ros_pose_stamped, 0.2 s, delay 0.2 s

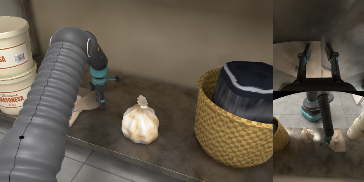R 391 648 177, 0 4 -100, 3 -100 -4, 40. Camera 156 -227 870, 36 74 -57, 91 -41 5
pose: {position: {x: 0.3907, y: 0.6484, z: 0.1767}, orientation: {x: -1.000, y: -0.015, z: -0.002, w: 0.021}}
gripper: {position: 0.0401}

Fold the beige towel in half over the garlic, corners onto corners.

pose: {position: {x: 0.3908, y: 0.6496, z: 0.1651}, orientation: {x: -1.000, y: -0.017, z: -0.001, w: 0.021}}
gripper: {position: 0.0241}
